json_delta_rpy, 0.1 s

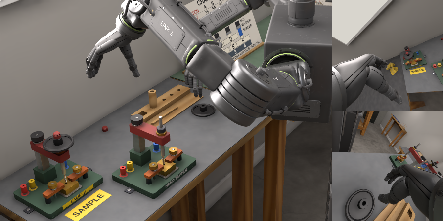R 392 -301 103, 0 1 -100, -9 100 1, 37, tips 12 15 105, 20 64 105, 5 65 105, -8 34 55, -18 33 50. L 440 309 472, 0 0 -100, -100 0 0, 81, tips 13 10 103, 18 -89 104, 3 -90 105, -11 -90 102, -24 -88 86. Base. Camera 3 1350 1010, 26 -83 -50, -96 -26 -7

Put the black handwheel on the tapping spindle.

{"right": {"position": {"x": -0.3, "y": -4.9, "z": -6.6}}}
